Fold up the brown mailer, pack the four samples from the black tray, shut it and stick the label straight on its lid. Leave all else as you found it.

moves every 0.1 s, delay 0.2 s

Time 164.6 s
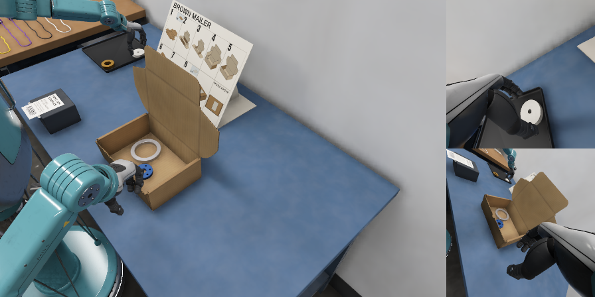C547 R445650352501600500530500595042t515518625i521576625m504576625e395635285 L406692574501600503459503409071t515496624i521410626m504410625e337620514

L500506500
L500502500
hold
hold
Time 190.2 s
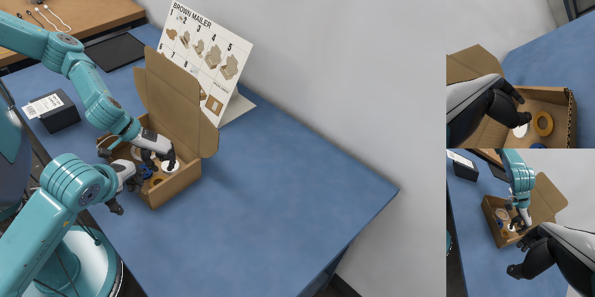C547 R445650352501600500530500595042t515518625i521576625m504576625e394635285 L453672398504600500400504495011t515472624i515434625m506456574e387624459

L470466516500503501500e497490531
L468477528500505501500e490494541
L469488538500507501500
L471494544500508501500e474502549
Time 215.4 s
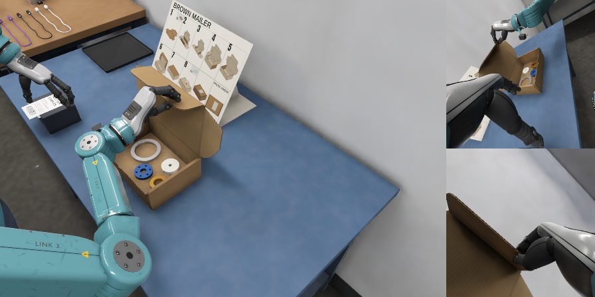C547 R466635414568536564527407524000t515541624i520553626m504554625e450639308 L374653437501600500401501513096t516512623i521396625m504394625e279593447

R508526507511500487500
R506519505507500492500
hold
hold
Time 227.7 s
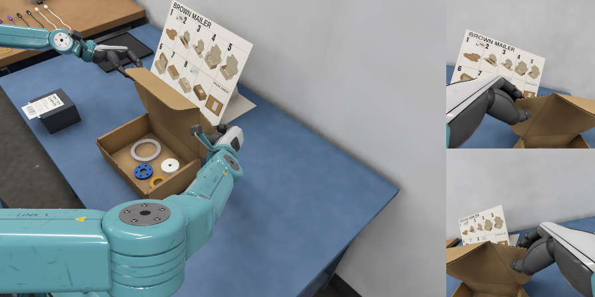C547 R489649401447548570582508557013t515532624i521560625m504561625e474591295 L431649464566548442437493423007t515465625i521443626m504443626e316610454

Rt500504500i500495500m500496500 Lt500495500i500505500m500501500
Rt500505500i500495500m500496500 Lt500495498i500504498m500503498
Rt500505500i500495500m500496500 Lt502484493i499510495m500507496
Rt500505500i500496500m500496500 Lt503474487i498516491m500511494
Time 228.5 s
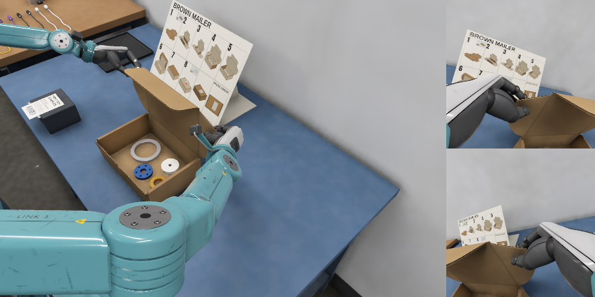C547 R489649401449548571583507555000t515538625i521552626m504553626e473593293 L431650464567549444439493421000t515461624i524449624m504448625e316607455

R495501497500506499500i499480490 L497501494500494500500i496517491e488530489
R494501498500506500500i500479490m501490495 L497501497501493500500e490526489
R493501498500507500500e490533484 L497501496501492500500
R490501496500510499500e485542482 L495501492501489500500e490532483
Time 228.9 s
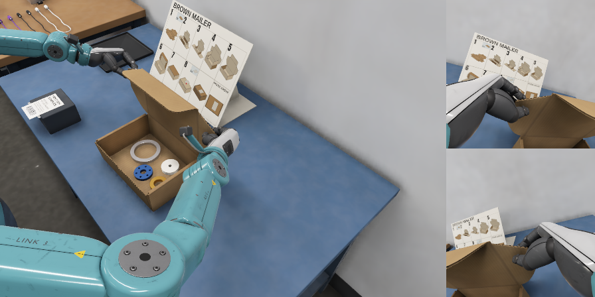C547 R487649400457548576588506546000t515541624i521552625m504554625e472602286 L430649462572549451446495416000t514460624i521449624m503447625e311616451

R488501495500513498500e483543484 L494502489501486500500e491540477
R486501496501516498500e482540490 L494502487501484499500
R484502497502518498500e481537496 L495503486502482499500t507472486i499516492m502513493
R482502499502519499500 L497503484502481499500
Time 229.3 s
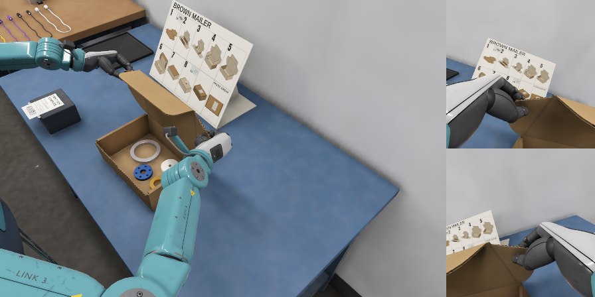C547 R484649397475549583596503527000t514541624i521551625m505555625e465618279 L427649459581549468465497407000t513460623i521449624m502446626e307629444

R480502500502519499500t505527487m500488494 L498503482501480498500
R479502503502519499500 L500504481501480498500
R479502504502518499500 L502504481501481499500
R480503506502518499500 L503505481500481499500
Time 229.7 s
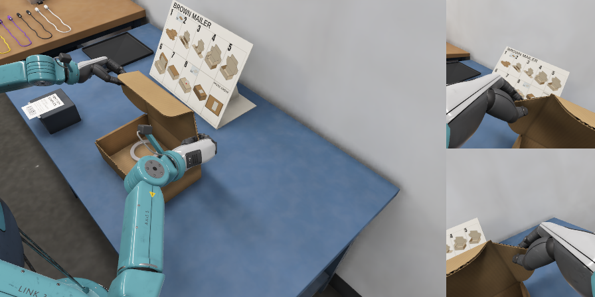C547 R479649396497548588600500503000t515541624i520552626m504553625e458631281 L425649454587548491489501401000t513459623i518448624m501447625e310644430

R481503507502519499500i498478489m501491495e480526530 L504505482500481498500
R481504508502519499500e479523533 L506506482500481498500
R482504509502518499500 L507506483500481499500e531515466
R483504510502518499500t501529486i497478489m500493496 L508506484500481499500e533510468
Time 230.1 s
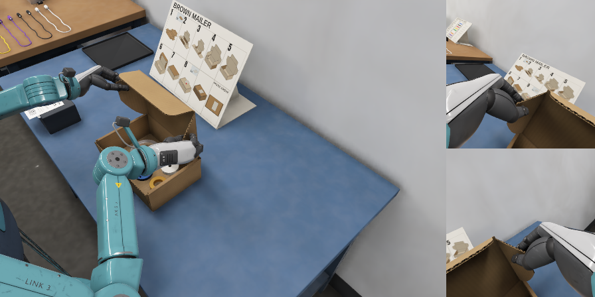C547 R474650397523545586597498475000t517540624i522553626m505551624e450641292 L426649449588545516517502401000t514460623i518448624m501449624e319654416

R483504512502518499500 L510507486500481499500t504472486m503510495e534507469
R483505508502512499500 L505508487500486499500e522505476
R484508501502504499500 L498511487501494499500
R483512495502499498500 L493514487501500498500
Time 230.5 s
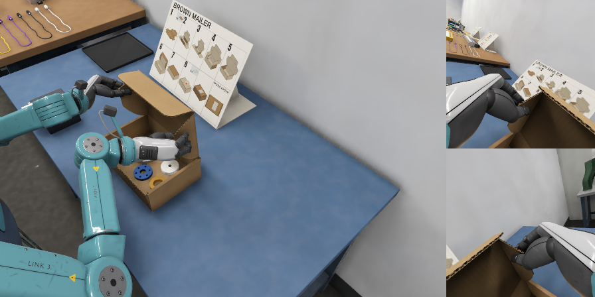C547 R470650399546542579587498451000t518540624i521554626m504552624e440648305 L427650444582542539541503409000t515460624i518448625m501449624e331657404

R482515493502498498500 L490517487501501498500
R482517493502497498500 L489519487501501498500t503472487i502519491
R483519493503497498500t500528486 L490521488502501498500
R484521494503497498500 L491522489502501498500
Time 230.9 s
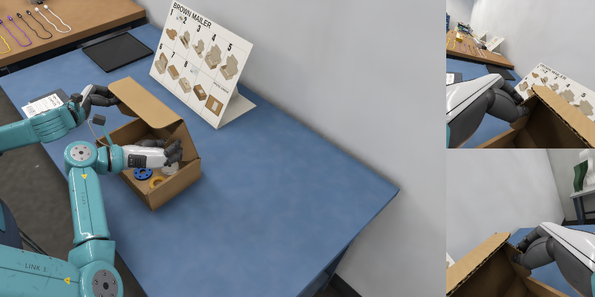C547 R465654394549537579586496449000t517541624i522554626m504552624e437651301 L423654439583536542543504410000t515460624i518447625m501449624e325659400

R485522495502498498500e494504490 L492523490501502498500
R488521496501498498500 L493522491501502499500t501472486
R490520497501497499500 L495521493501501499500
R492518499501497499500e488506492 L496519494501501499500e493500499
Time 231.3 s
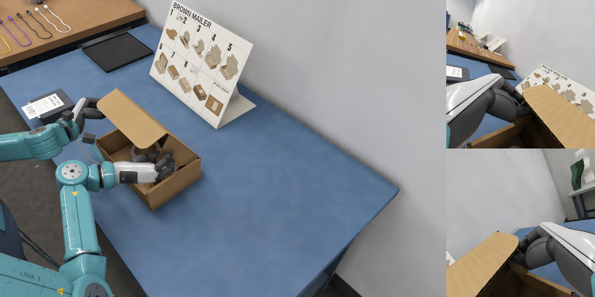C547 R460661390550531581586494449000t517541624i522554626m504552624e434653297 L418661435585531543543506410000t516460624i519447625m502449624e318660398

R494516500501498499500e486507493 L497516495
R495512501t500527487m500493496e491505496 L499512497500501501500
R497507503e497502499
Ri497476488 L502505499499501501500
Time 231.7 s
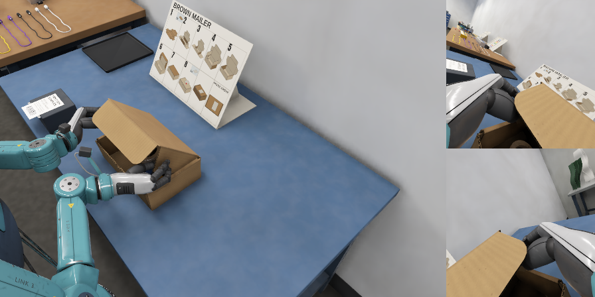C547 R458666388551527582586493449000t517541624i522554626m504552624e430655294 L416666434586528543543507410000t515460624i519447625m502450624e315660397

hold
Lt500472486
R498503504t499518492i498484493m501496498 L502503499
Rt500504499i499496499m500499500
Rt500499500i500501500m500501500
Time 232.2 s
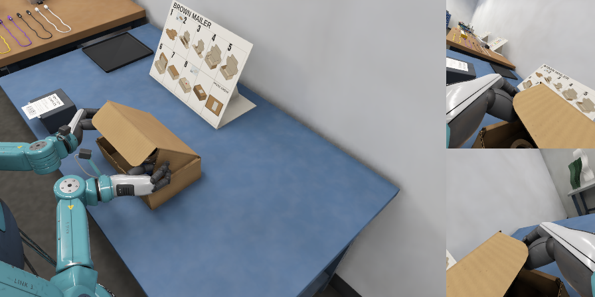C547 R458666388550527582586493449000t517540624i522554626m504552624e430655293 L416666434586527544543507410000t515460624i519447625m502450624e315660397

Rt500499500i500501500m500502500
Rt499498500i500501500m500502500
Rt499498500i500501500m500502500
Rt499494500i500507499m500507500 Lt499472486
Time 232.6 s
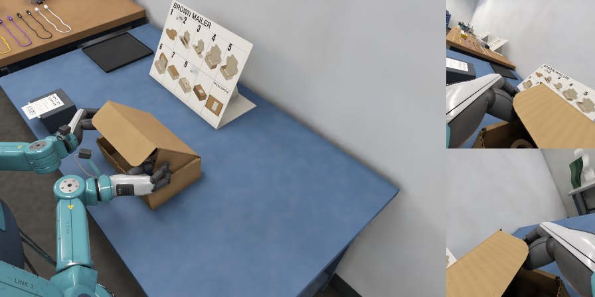C547 R458667389549528582587493450003t517538624i522558627m504555625e430655293 L416666434586527544543507410000t515460624i519447625m502450624e315660397

Rt499488500i500515499m500514500
Rt499484500i500518497m500521500
Rt499482500i499519497m500520500
Rt500481500i499514499m500517500
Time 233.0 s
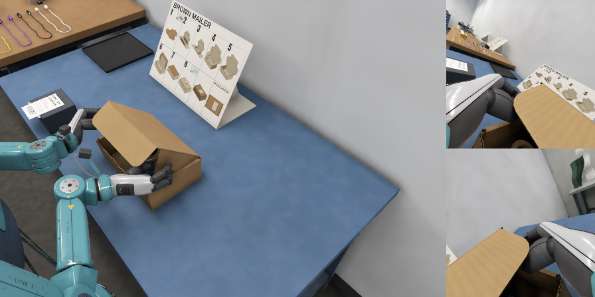C547 R457667389549528582587493451034t516524624i522574625m504573625e430655294 L416666434586527543543507410000t515461624i519448625m501449624e316660397

Rt500482500i499512501m500514501
Rt500488500m500508501
hold
hold
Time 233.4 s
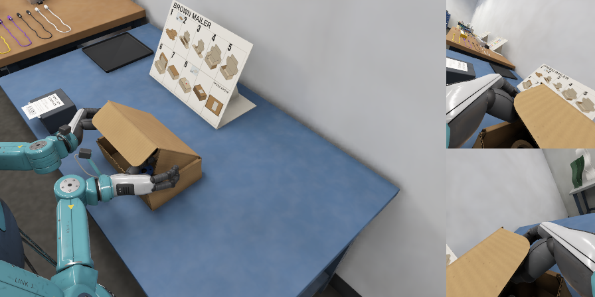C547 R457667389549528583587493451067t515506625i521588625m504588625e430655294 L416666434586527543543507410000t515461624i519448625m501449624e316660397

Lt498472486
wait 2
R497500496
R489497487
R486494477498498500500t500501500
R496489465494494498500
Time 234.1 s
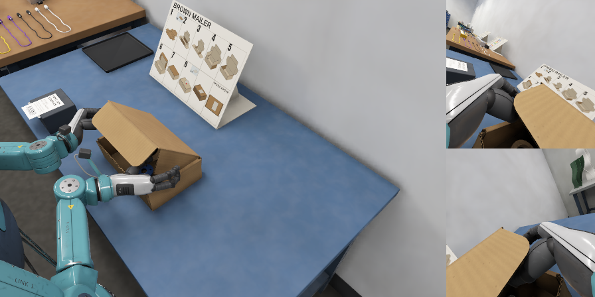C547 R456667388549528582587493451070t515503625i521589625m504589626e429655292 L416666434586527543543507410000t514461624i519448625m501449624e315660397

R510483460489489496500e530476451
R519477468485484495500e541463453
R520472482481481494500e543457463 Lt497472486m504511494
R515469495480479493500e539457476
